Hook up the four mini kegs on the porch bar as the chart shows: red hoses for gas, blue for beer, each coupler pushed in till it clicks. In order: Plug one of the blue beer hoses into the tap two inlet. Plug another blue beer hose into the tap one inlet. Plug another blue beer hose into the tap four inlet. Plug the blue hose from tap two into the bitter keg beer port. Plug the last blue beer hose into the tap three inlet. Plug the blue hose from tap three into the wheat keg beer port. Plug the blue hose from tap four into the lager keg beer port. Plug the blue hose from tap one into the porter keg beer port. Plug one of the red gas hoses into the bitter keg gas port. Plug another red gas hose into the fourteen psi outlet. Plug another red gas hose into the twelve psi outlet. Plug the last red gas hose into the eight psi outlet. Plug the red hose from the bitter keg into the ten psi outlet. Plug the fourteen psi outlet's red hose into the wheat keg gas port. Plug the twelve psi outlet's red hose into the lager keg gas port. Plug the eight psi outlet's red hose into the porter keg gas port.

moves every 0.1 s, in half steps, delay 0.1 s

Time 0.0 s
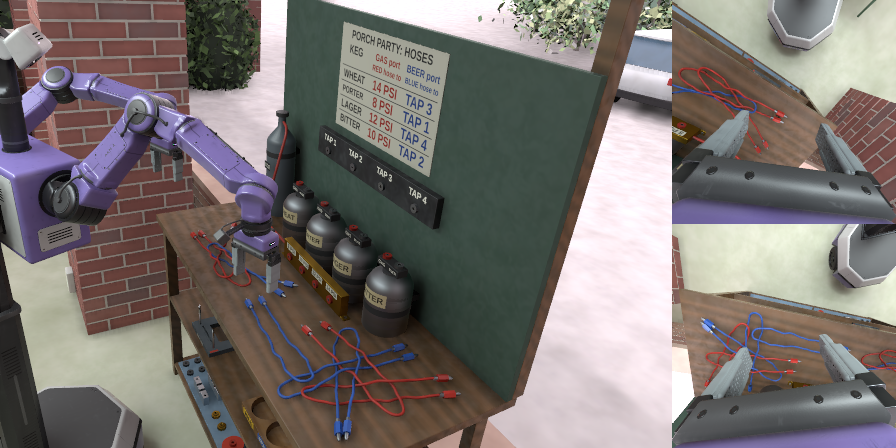C527 R466680518500600500421500562094e400601563 L379681665500600500421500562094e297619682

hold
R500494500 L500494500
R500480500e500482500 L500480500e500482500
R500464500e500464500 L500464500e500464500
R500452500e500450500 L500452500e500450500
R497454500e500452500 L497454500e501452501
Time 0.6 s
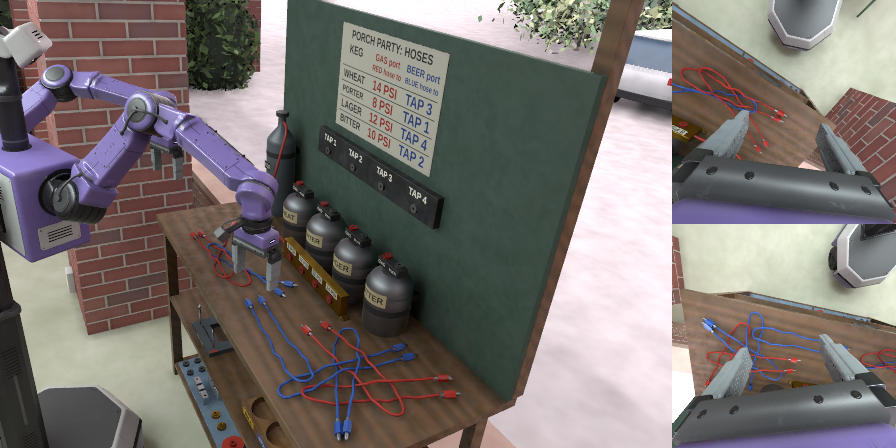C527 R466678518500600500422500562094e400599563 L379679665500600500421500562094e297617682

R497468500e500466500 L497468500e500466500
hold
hold
L501498501
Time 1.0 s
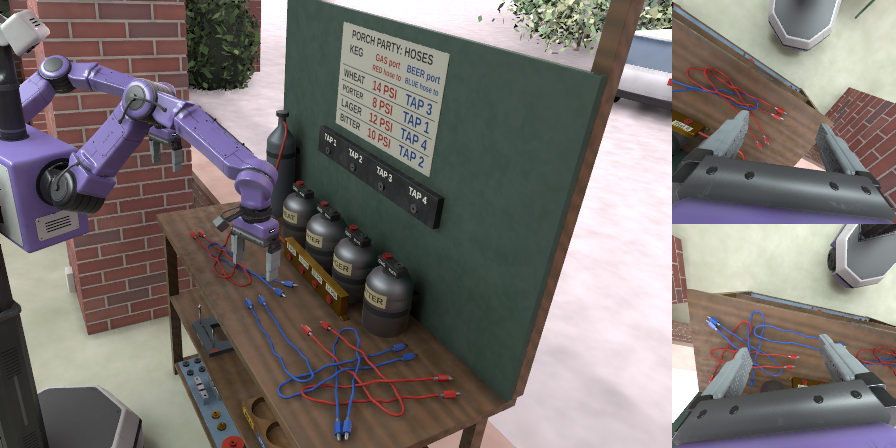C527 R466672518500600500421500562094e400592563 L379673665500600500421500562094e297611682

hold
R500498500
hold
hold
B500500496
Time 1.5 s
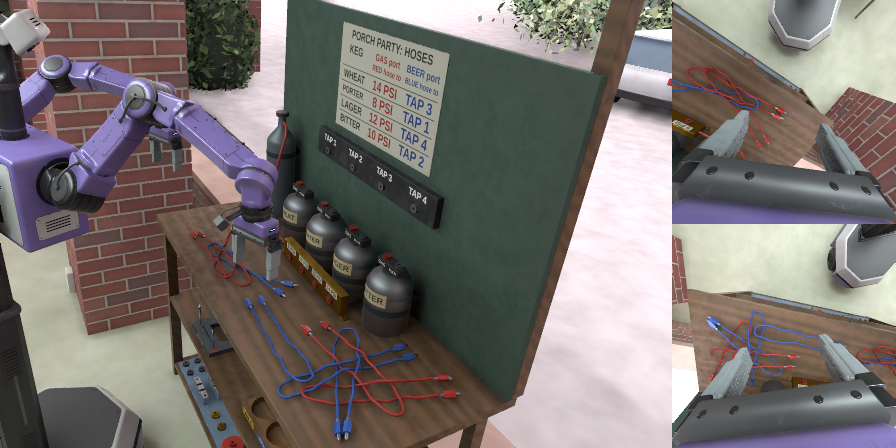C527 R466672518500600500421500562094e400592563 L379673665500600500421500562094e297610682

B499500489
B498500478
R499500496 B497500468
L500498494 B496500459
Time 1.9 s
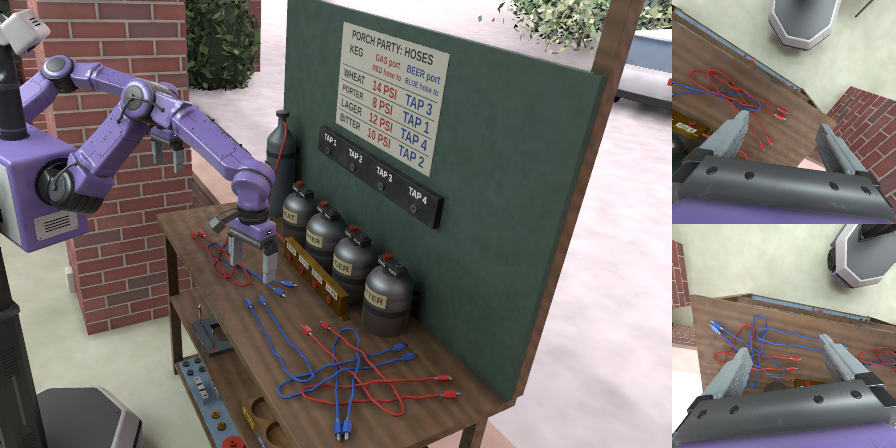C527 R464672513500600500423500564094e399592559 L381673663500600500423500564094e300610681

B495500451
R497500497 B495500443
B494500435
B494500429
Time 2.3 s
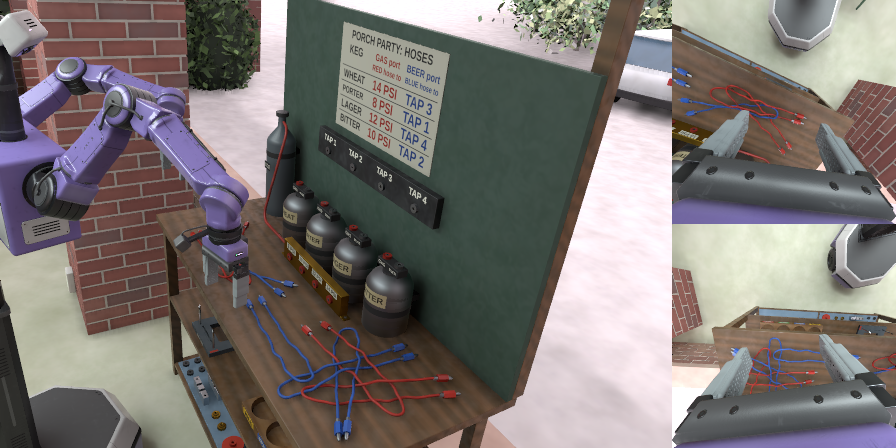C527 R451672488500600500433500574094e393592544 L390673648500600500433500574094e312610678

R497500497 L500500497 B493500425
B493501421
B492501418
B492501416
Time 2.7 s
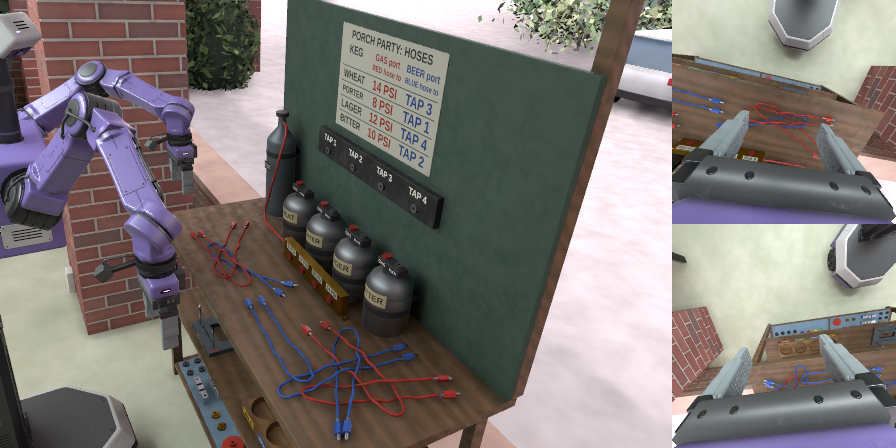C527 R425672455500600500451500587094e381592522 L400673624500600500450500587094e331610670

B492501416
B492501417
B493501419
B493501423
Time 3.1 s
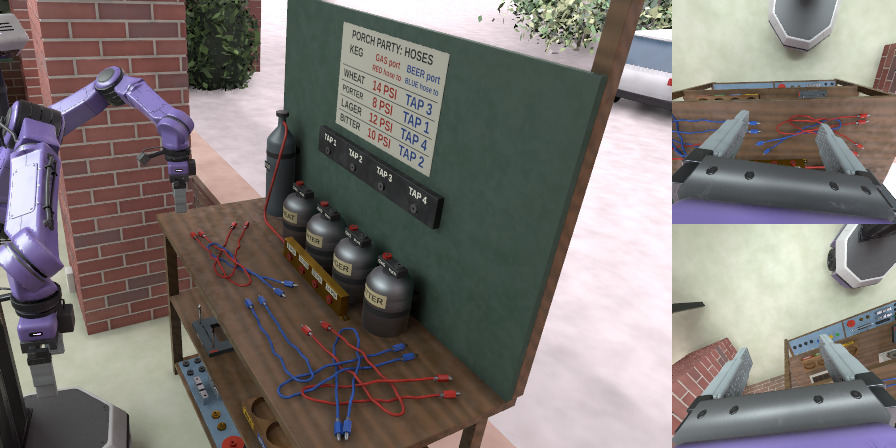C527 R387672424500600500473500596094e361592500 L405673594500600500473500596094e349610657

B493501427
B494500433
B495500439
R501498501 B495500446
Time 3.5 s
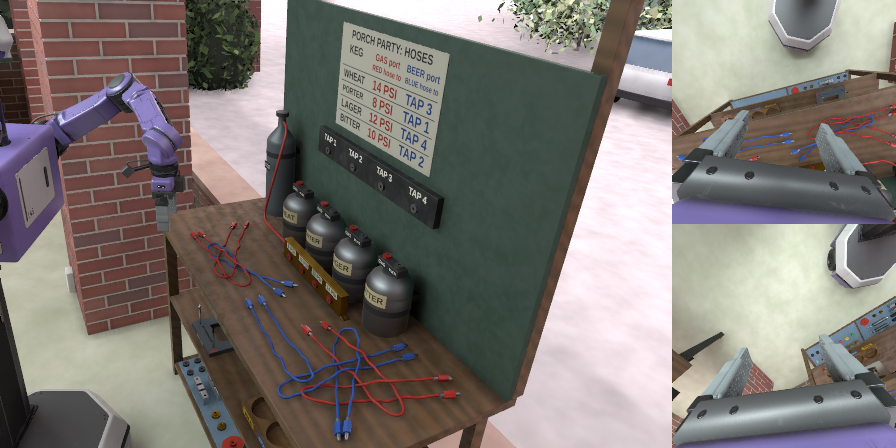C527 R353672408500600500493500600094e339592486 L403673571500600500492500600094e362610641

L501500504 B495500454
R501498501 B496500463
R503498503 B498500473
B499500483
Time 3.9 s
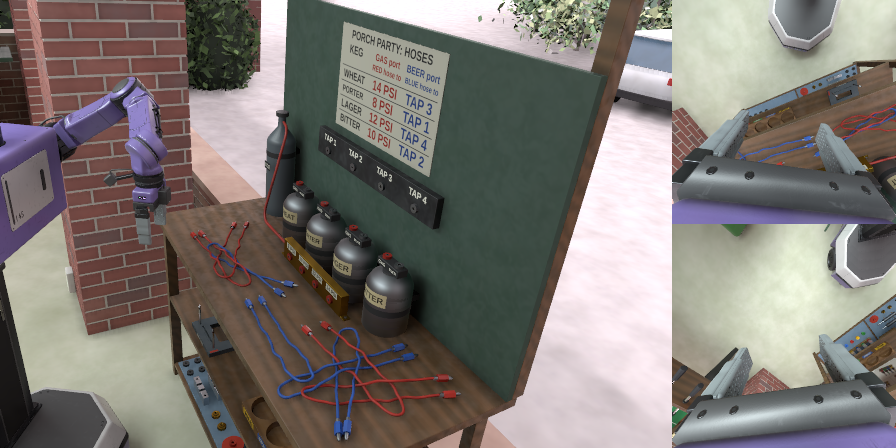C527 R322672399500600500509500600094e324592480 L398673552500600500509500600094e368610630

R507498502 L504500504 B500500492
B505500494
B515500487
B527500476
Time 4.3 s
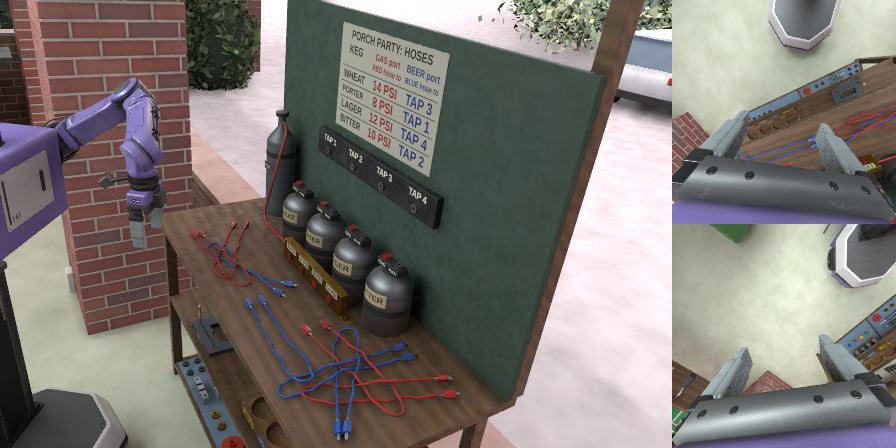C527 R317672398500600500512500599094e321592478 L398673549500600500512500599094e370610628

R506504497 L506504495 B538499465
B548498456
R503504497 B556498449
B562497445
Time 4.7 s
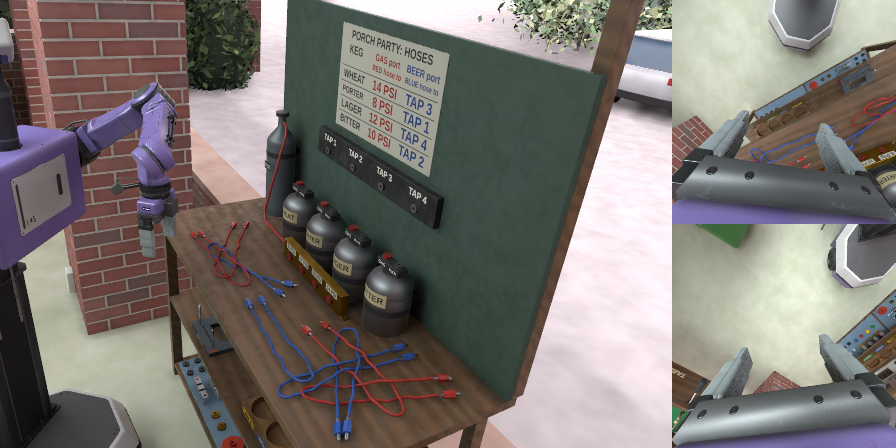C527 R314672394500600500522500598094e326592473 L409673536500600500521500598094e389610617

B566497441
R497500500 B568496439
B567496440
B564496443
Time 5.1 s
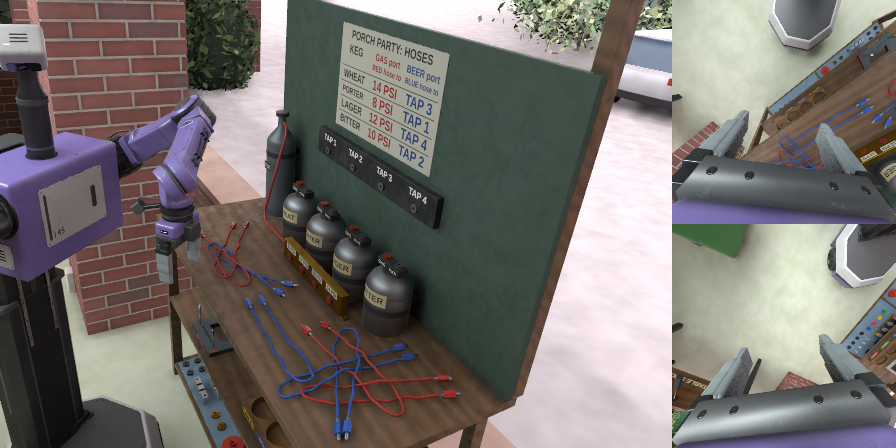C527 R310672386500600500538500593094e335592462 L427673510500600500538500593094e421610593

B559497449
B553498455
B544498462
R500498503 B533499470
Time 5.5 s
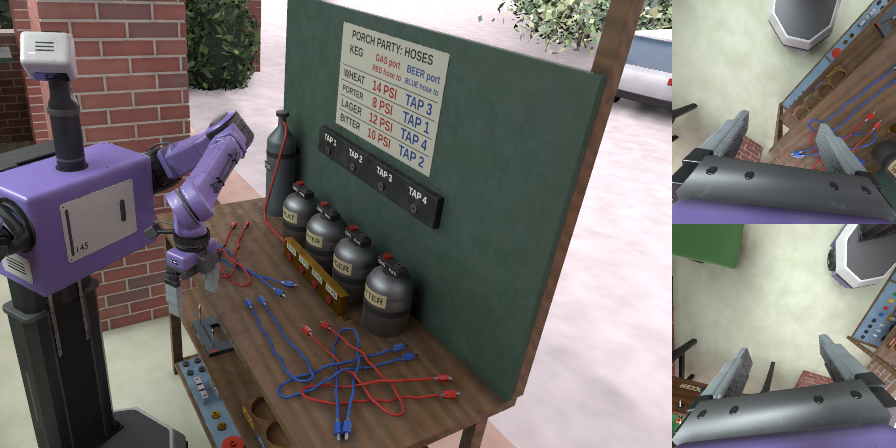C527 R304672378500600500552500586094e341592450 L440673482500600500552500586094e446610566

B521499481
R497498503 L495496507 B510500493
R498496504 B502500502
B500500512
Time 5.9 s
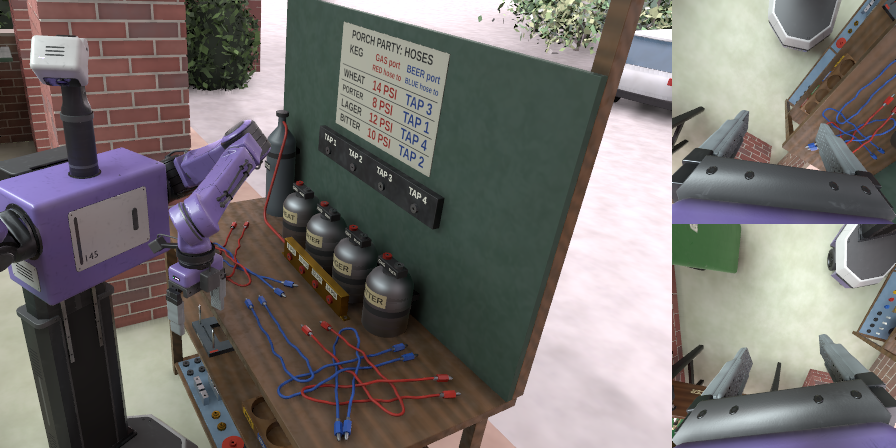C527 R302672376500600500557500582094e343592445 L444673471500600500557500582094e455610554

B501500521
R507500499 B503500531
B504500539
L506502500 B505500547
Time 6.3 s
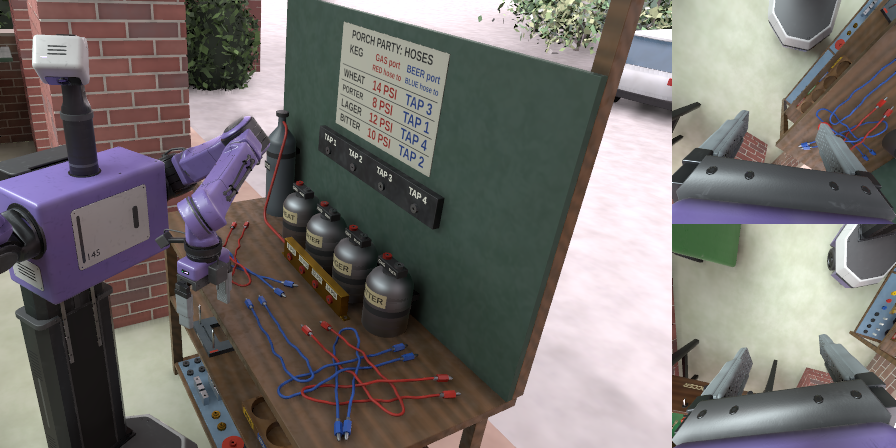C527 R312672373500600500553500585094e349592444 L448673477500600500552500585094e456610560

B506500554
B506500562
R501498501 L501500504 B507500568
B508500573
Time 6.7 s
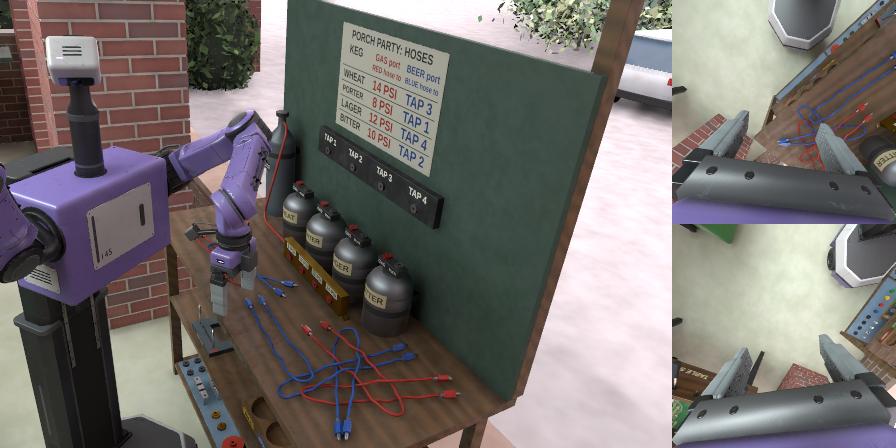C527 R342672367500600500539500592094e368592443 L461673491500600500538500592094e455610574

B508500577
R504500502 B508500581
R501498501 B509500584
B509500585
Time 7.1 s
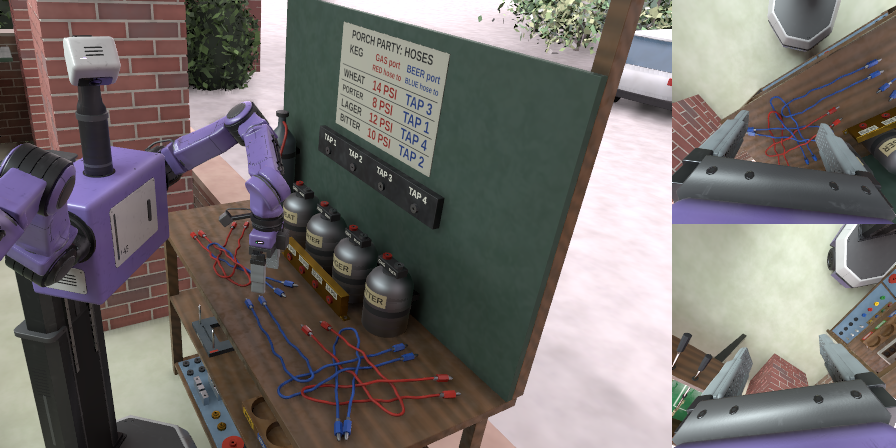C527 R386672367500600500517500598094e394592447 L474673514500600500517500599094e450610594

R501498501 B509500586
B509500585
B509500584
B508500581
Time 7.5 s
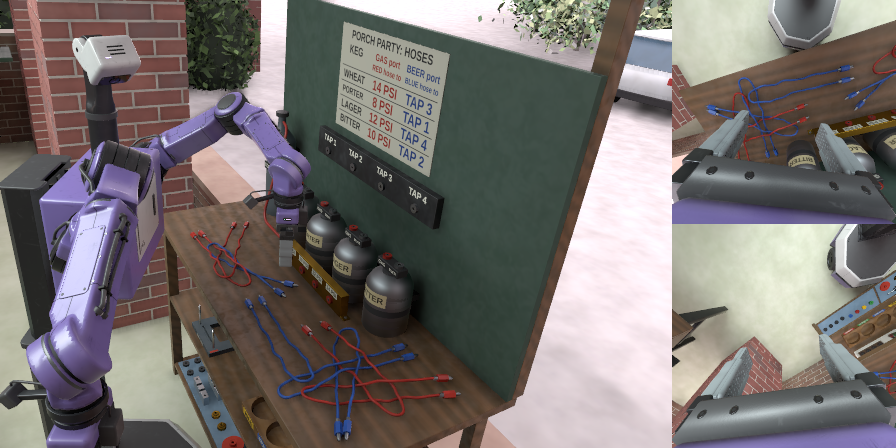C527 R434672378500600500493500600094e421592458 L483673542500600500492500600094e440610614

B508500578
B508500573
B507500567
R499500499 B506500560
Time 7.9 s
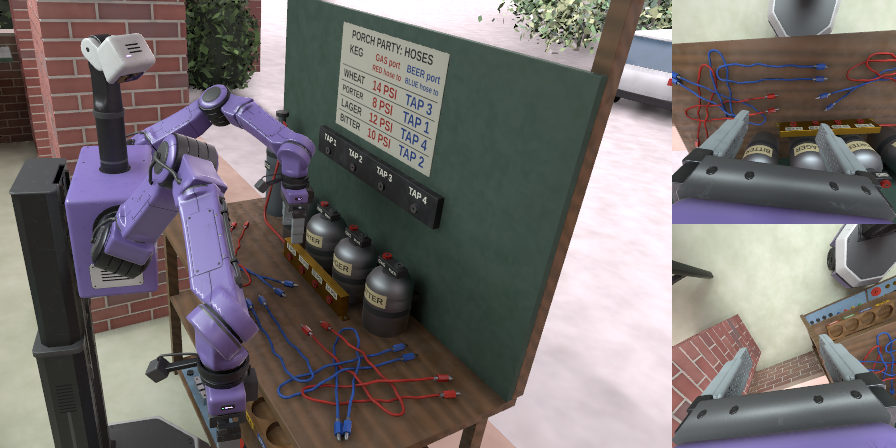C527 R473672399500600500471500596094e443592473 L484673569500600500470500595094e426610630

B506500553
R496500498 L499498499 B505500545
R496500498 B504500536
B503500527
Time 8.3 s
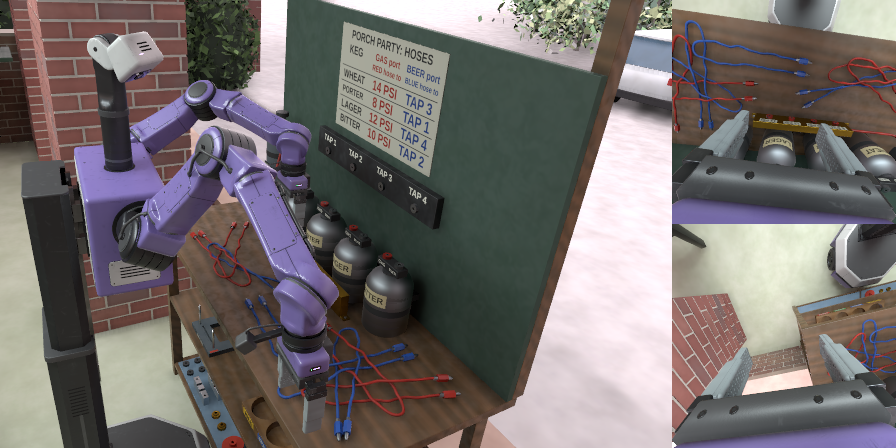C527 R498672418500600500456500590094e456592487 L481673588500600500455500590094e415610639

B503500518
R496500496 L499500496 B501500509
hold
hold
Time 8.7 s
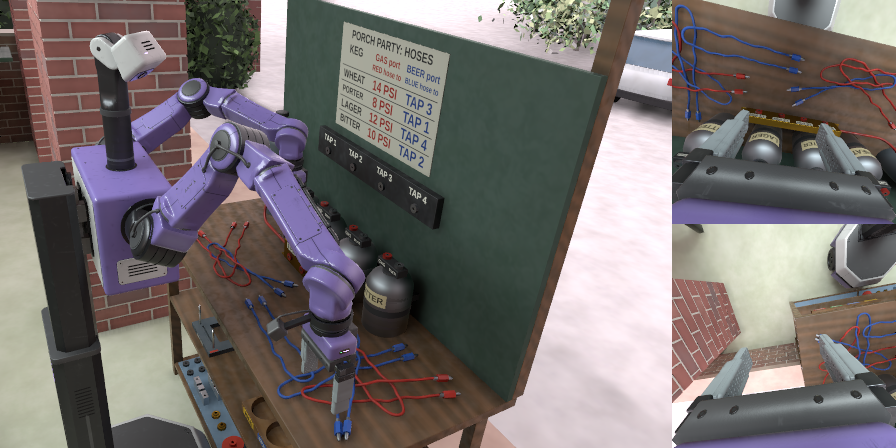C527 R506672426500600500451500587094e461592492 L480673595500600500450500587094e410610641

hold
hold
L501500501
hold
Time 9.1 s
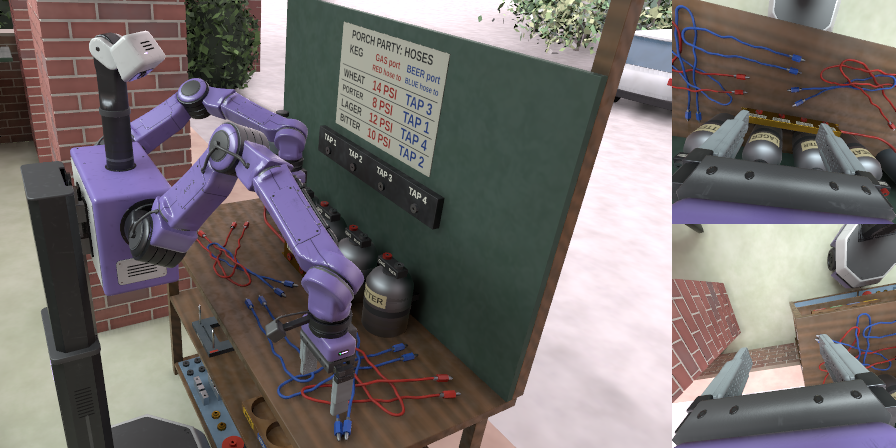C527 R505672425500600500450500587094e461592492 L480673594500600500450500587094e410610641

hold
hold
hold
R501500501500502500500
R508502503499504499500
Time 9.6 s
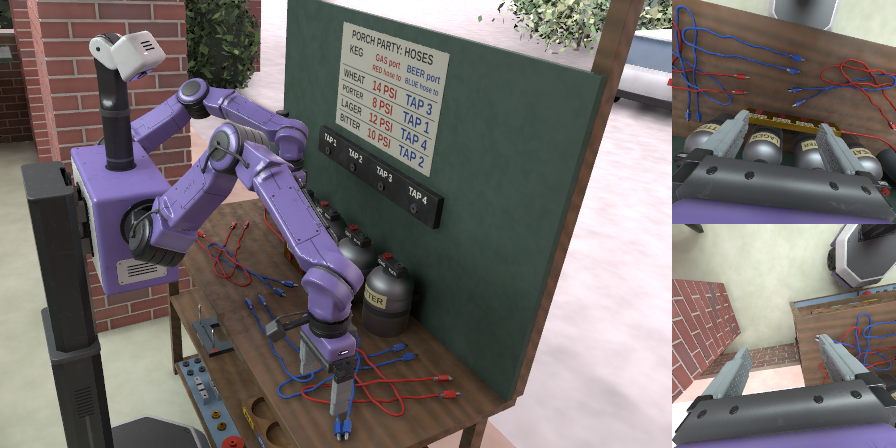C527 R505672425500600500450500587094e460592492 L480673594500600500450500587094e410610641

R517506507496508496500
R525510510496514493500e502500509
R535516515493520490500e502500511
R544520519494526487500e504500513
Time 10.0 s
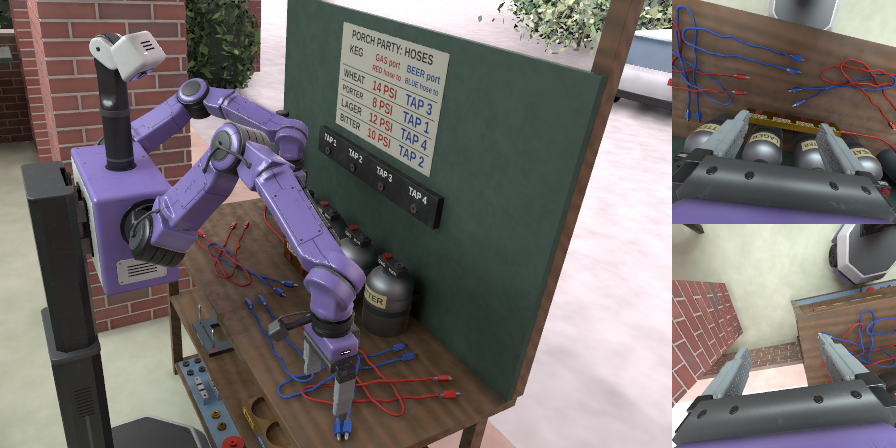C527 R507672426501600499453501588094e461592493 L480673594500600500450500587094e410610641

R554522524491532484500e506500519
R561526529490538480500e507502523
R568530534490542477500e508502527
R573534540492546473500e510504529
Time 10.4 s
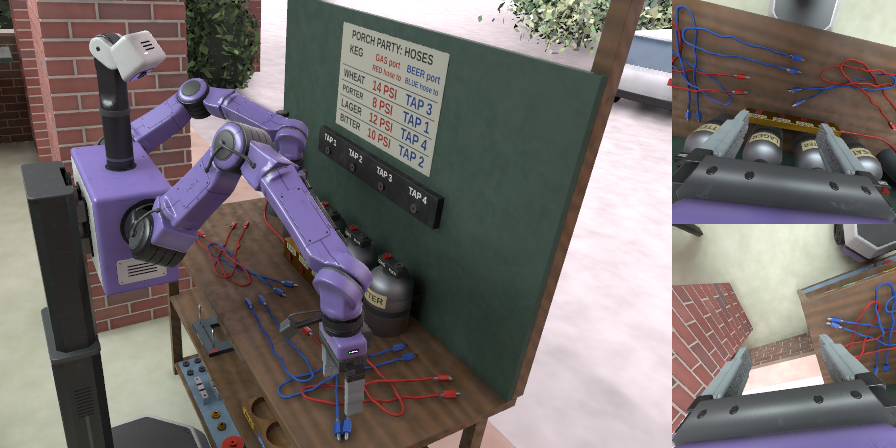C527 R515676429509599494469509595094e462593495 L480673594500600500450500587094e410610641

R578534545492550470500e510504532
R581538551493556466500e511506536
R583540557495560461500e511508539
R583540563497562457500e510508542
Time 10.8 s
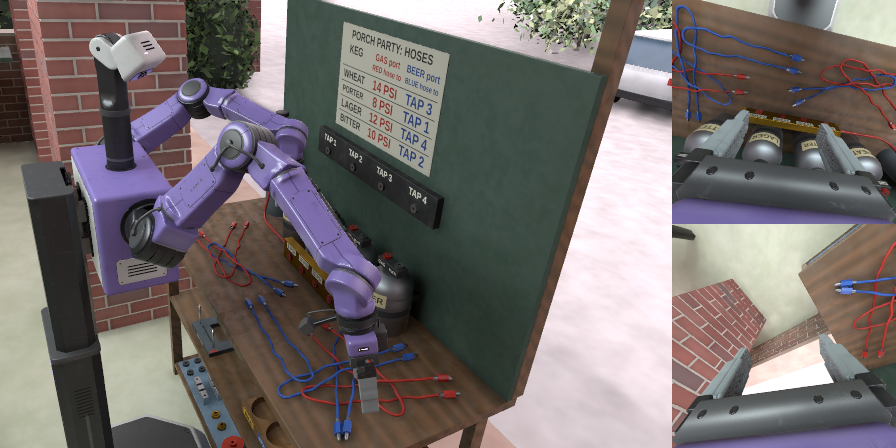C527 R527682436521597485496516599094e464593500 L480673594500600500450500587094e410610641

R578542570498564453500e510510544
R576544577503568449500e510510547
R569546583506568444500e510512550
R560544588510570440500e510514550
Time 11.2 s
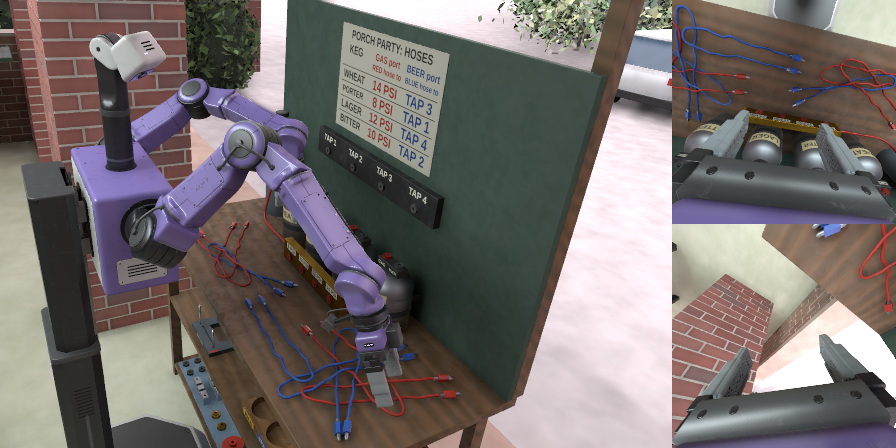C527 R539688446536590474534514593094e466595507 L480673594500600500450500587094e410610641

R550540589515570436500e507514550
R541530584518570430500e503512543
R529516571521570425500e500506530
R515502556524570422500e497498508
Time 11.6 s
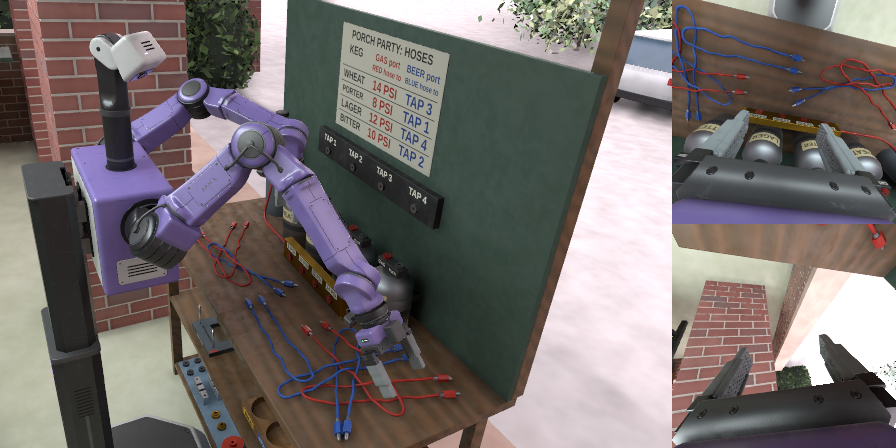C527 R548695459552577463567491574094e467598515 L480673595500600500450500587094e410610641

R503498548524566428500e497492484
R488512559520558442500e502494460
R471534585515548463500e510500440
R453550612512540484500e518508425
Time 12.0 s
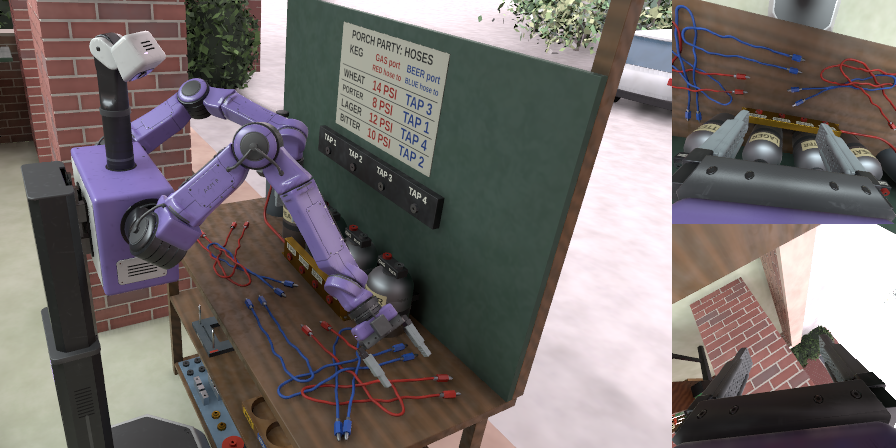C527 R550696468563560450578454543094e467597515 L480673595500600500450500587094e410610641

R433550635511536501500e520516418
R411538647513536515500e519520413
R388518651516536526500e518524412
R368494650518536541500e515528412
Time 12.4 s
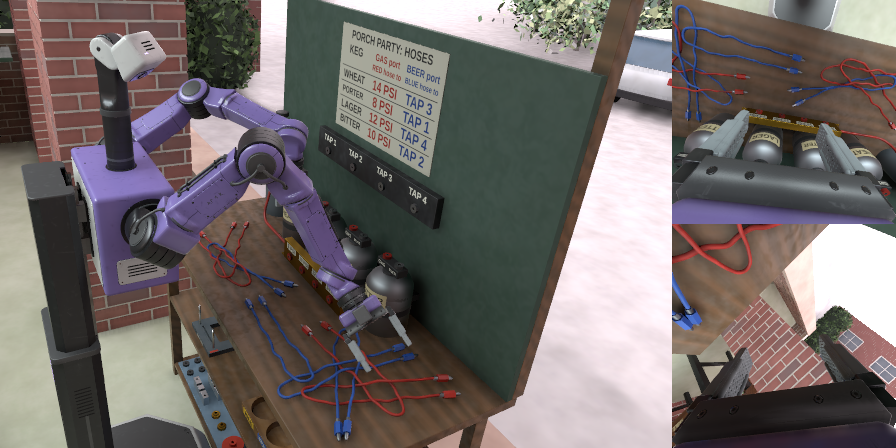C527 R541703487555560442582448523094e470599503 L480673595500600500450500587094e410610641

R350478650522530555500e514536407
R339480644529516571500e520556399
R345502630538496584500e529584391
R368526604546476588500e533612387
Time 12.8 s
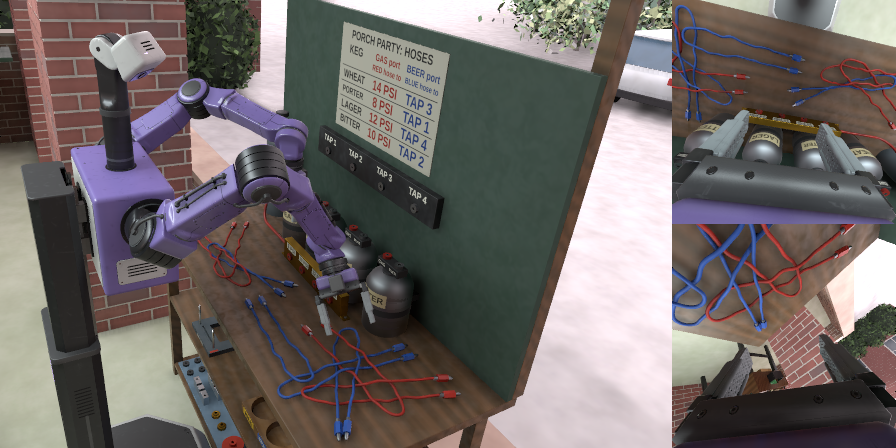C527 R520702511528577442595468504094e472604489 L480673595500600500450500587094e410610641

R395540578554466581500e525630384
R418540552558464571500e509638384
R436532533560466561500e491634388
R451520514561470550500e471626392
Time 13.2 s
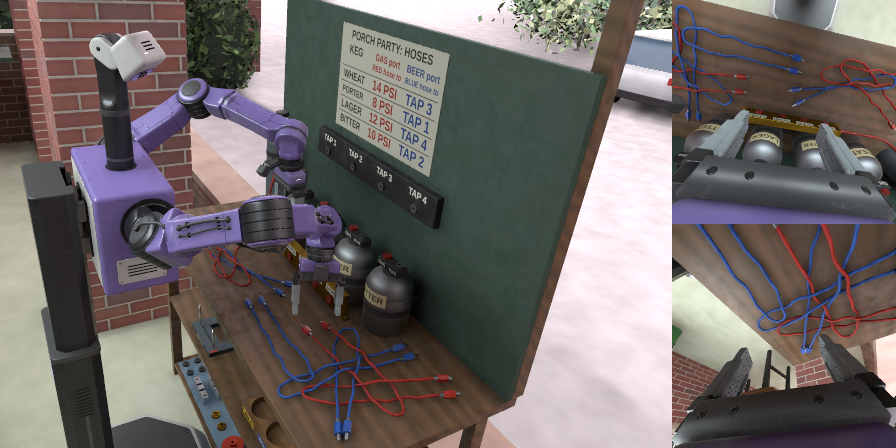C527 R501707526496594466598510515094e476621472 L480673595500600500450500587094e410610641

R465510497560474540500e453618397
R476502476556480530500e437602403
R487496461554484521500e426588408
R493494447549488515500e415576417
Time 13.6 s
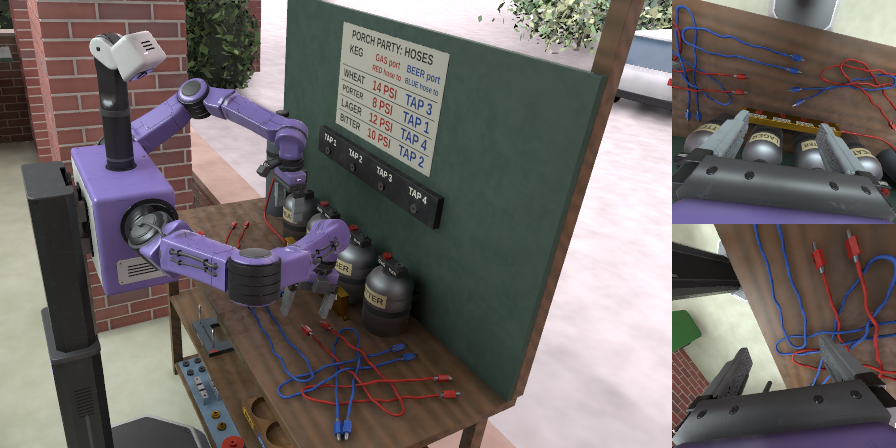C527 R494709527475597495590525536094e471640456 L480673595500600500450500587094e410610641

R497490436545492508500e411568424
R497488428538494504500e406556434
R497488422533496498500e407540444
R498488416526498496500e405530451
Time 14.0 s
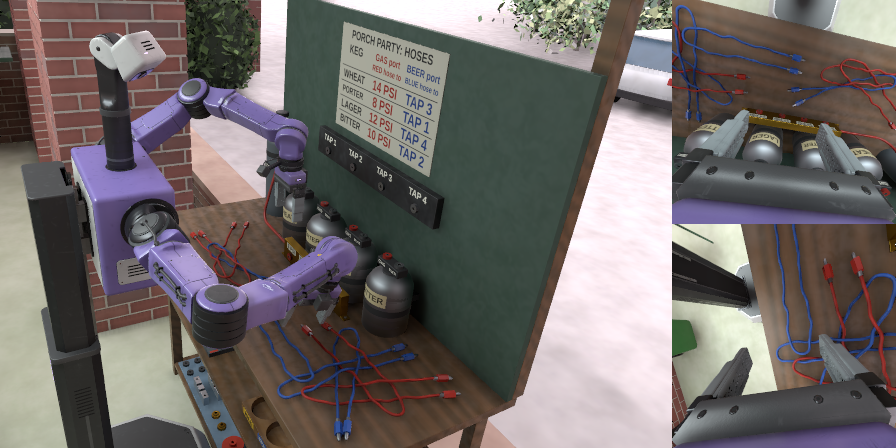C527 R493707518469593518586520547094e457652443 L480673594500600500450500587094e410610641

R495486413522500494500e406520458
R493484415517500492500e414512467
R492486419513502491500e415504471
R492486424510502491500e428498479
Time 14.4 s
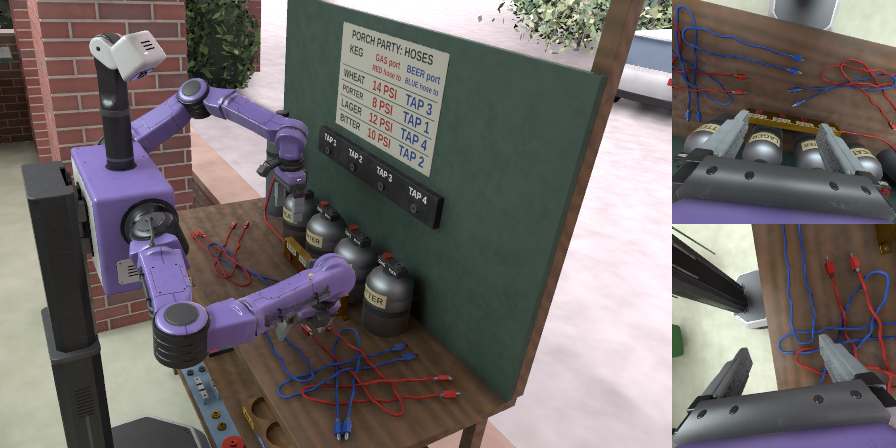C527 R493705505471591531586510550094e443656436 L480673594500600500450500587094e410610641

R490486431508502491500e436498485
R489486440505500493500e443496487
R490488447503500495500e451496490
R491490457503500495500e462492494
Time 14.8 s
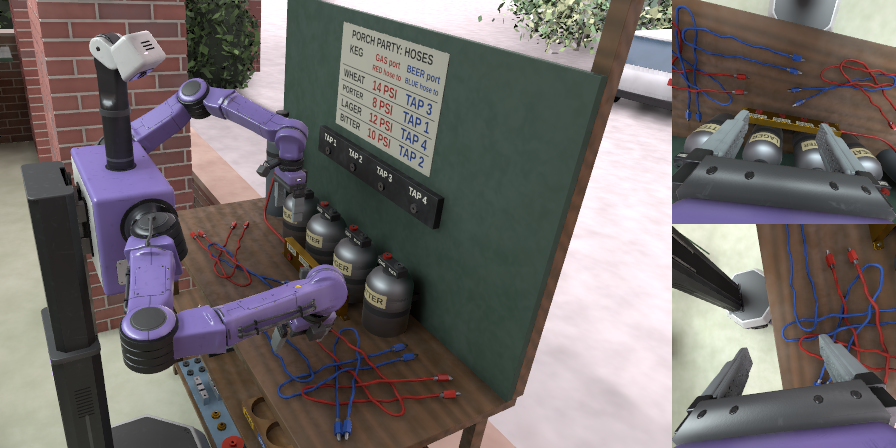C527 R492703494476590536587503549094e431656433 L480673594500600500450500587094e410610641

R495492467
R495494480500500497500
R498496489
hold
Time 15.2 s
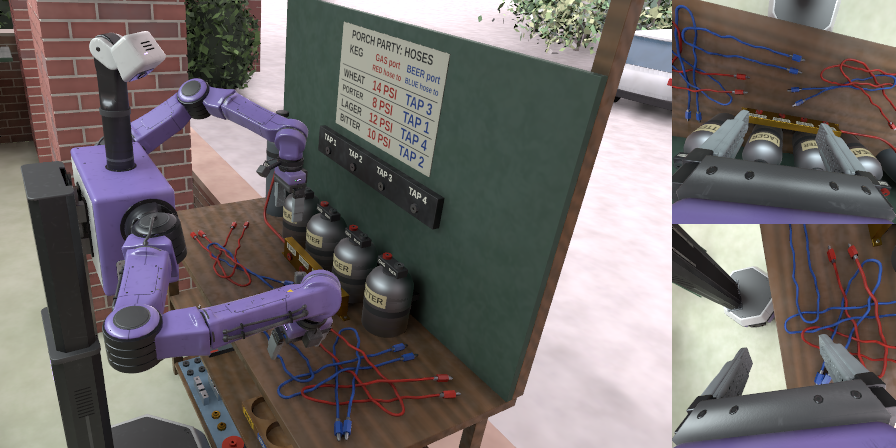C527 R490702488479590537587500549094e426655432 L480673594500600500450500587094e410610641

hold
hold
R495538507501500499460 L483514517494486500460
R494578514501502499460 L467532538492472500460
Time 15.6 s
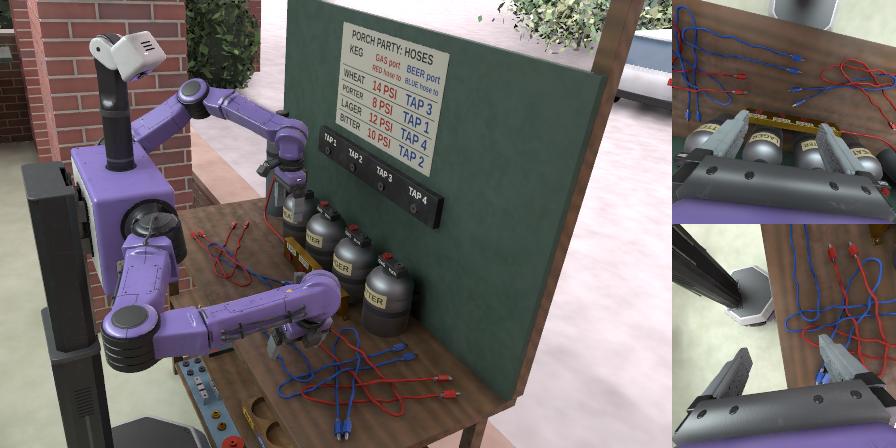C527 R490701487479591537587500549094e426655432 L480673595500600500450500587094e410610641

R489620521501500499460 L447554561486456499460
R486642526501500499477 L433568578483448499477
R486646520 L423580591482442500500
R489632512499500499500 L418586595482440500500
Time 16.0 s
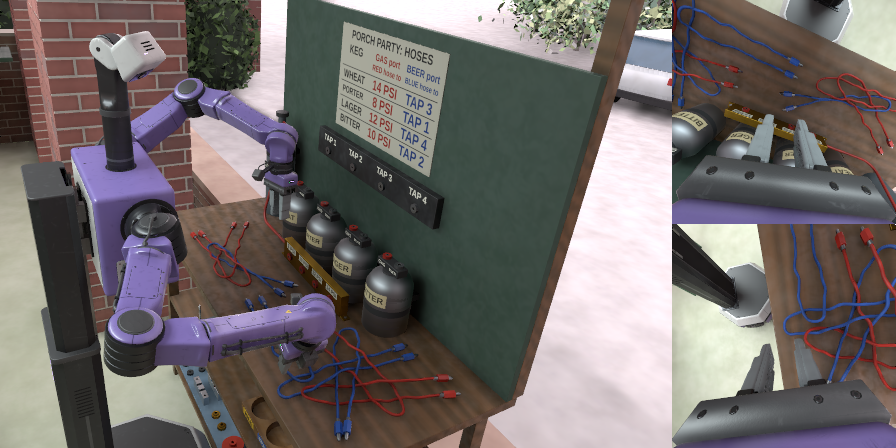C527 R489719490479590538587500549031e426657432 L472681604502600493432506573031e404613652

R494592505 L417588596480438502500
R497552500497502500500 L417588596480438505500
L420586596480436505500
L421586598480434507500
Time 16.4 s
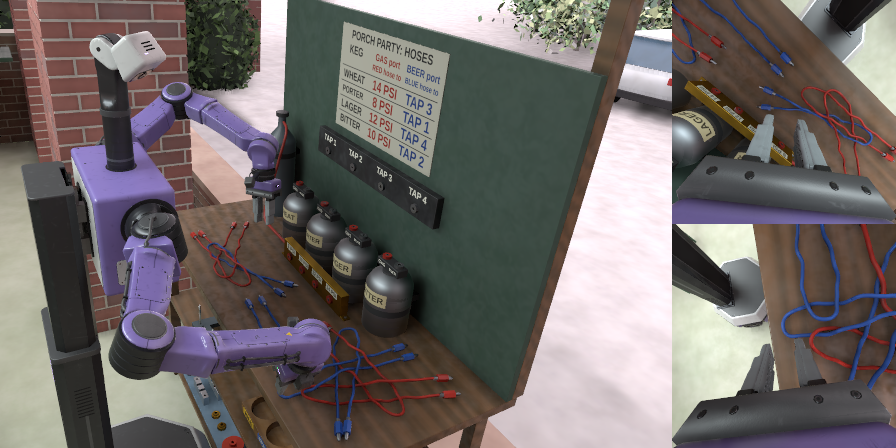C527 R488734491479590537587500549031e429659433 L460695619505599484412512546031e389621670

L422586599481432509500
L424584601480432510500
L425584602481432509500
L425582602481432509500
